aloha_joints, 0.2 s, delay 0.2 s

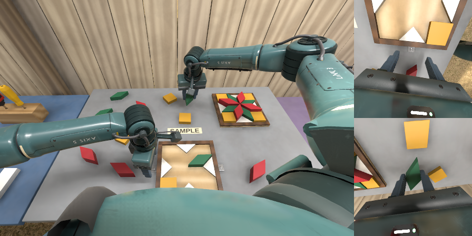R joints 85 48 -102 80 -101 67 55, 565 -329 81, 19 -7 -98, 34 94 0, 37. L joints 77 5 -99 99 -104 82 -27, 344 -60 66, 0 0 -100, -84 54 0, 69. Torso joints 435. Base. Head -26 48. Camera 100 -35 542, 60 -30 -74, -44 -90 0
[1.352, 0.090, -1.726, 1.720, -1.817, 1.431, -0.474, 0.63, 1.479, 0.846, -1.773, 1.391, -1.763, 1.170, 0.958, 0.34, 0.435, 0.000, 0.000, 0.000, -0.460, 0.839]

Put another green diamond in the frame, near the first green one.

[1.390, 0.138, -1.702, 1.410, -1.727, 1.392, -1.039, 0.63, 1.475, 0.992, -1.801, 1.894, -1.898, 1.180, 0.996, 0.01, 0.436, 0.000, 0.000, 0.000, -0.459, 0.838]
